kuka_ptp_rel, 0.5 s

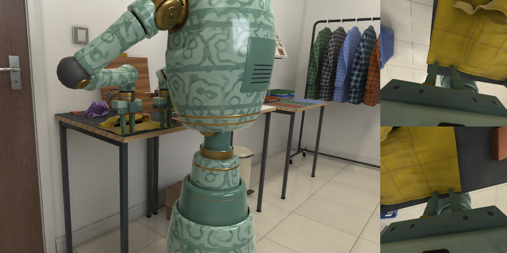R joints 57 16 -94 109 86 -108 -47, 285 -9 814, -4 0 -100, -6 -100 0, 26. L joints 38 46 -70 124 82 -110 -76, 297 184 813, -3 0 -100, -3 -100 0, 26. Torso joints 359. Base. Camera -625 868 1094, 64 -73 -22, -75 -67 4

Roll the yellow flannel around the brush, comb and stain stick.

R: PTP_REL {A1 0.30, A2 -2.11, A3 -0.03, A4 -1.68, A5 0.52, A6 -0.26, A7 0.50}
R: GRIP(25.8)
L: PTP_REL {A1 0.48, A2 -1.80, A3 -0.85, A4 -0.21, A5 0.13, A6 -1.28, A7 2.00}
